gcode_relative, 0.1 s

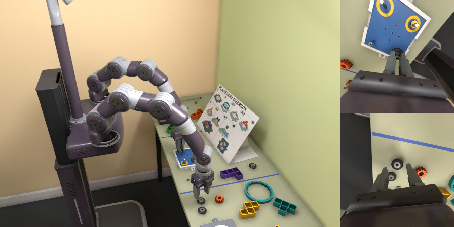R 451 -407 56, -1 1 -100, 93 36 -1, 49. L 445 -65 60, -1 1 -100, -95 -30 0, 15. Base. Camera 122 -1259 1040, 19 83 -52, 97 -23 -2

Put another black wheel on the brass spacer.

T1 G91 G1 X-0.3 Y0.2 Z-10.0
T2 G91 G1 X-0.1 Y0.4 Z0.1 A0.0 B0.0 C-0.6 S0.0
